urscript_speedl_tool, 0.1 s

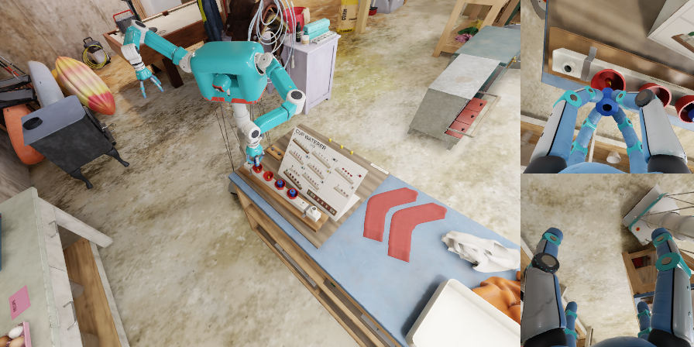R -739 613 1201, 1 100 -2, 94 -1 -34, 126, tips 0 -73 123, 72 0 123, 0 72 123, -72 0 123. L -141 860 771, -4 100 0, 96 4 28, 19, tips 0 16 123, 16 0 123, 0 -17 122, -17 0 123. Base. Camera 1849, -11 78 62, 99 14 0

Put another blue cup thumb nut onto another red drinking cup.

speedl(in_tool([0.000, 0.000, 0.000, 0.00, 0.00, 0.00]), a=5) # right
rq_move(0) # right
set_thumb([0.000, 0.000, 0.000]) # right
set_index([0.000, 0.000, 0.000]) # right
set_middle([0.000, 0.000, 0.000]) # right
set_ring([0.000, 0.000, 0.000]) # right
speedl(in_tool([-0.002, 0.005, 0.068, 0.00, 0.00, 0.00]), a=5) # left
rq_move(246) # left
set_thumb([0.000, 0.000, 0.000]) # left
set_index([0.000, 0.000, 0.000]) # left
set_middle([0.000, 0.000, 0.000]) # left
set_ring([0.000, 0.000, 0.000]) # left
set_base([0.000, 0.000, 0.00])
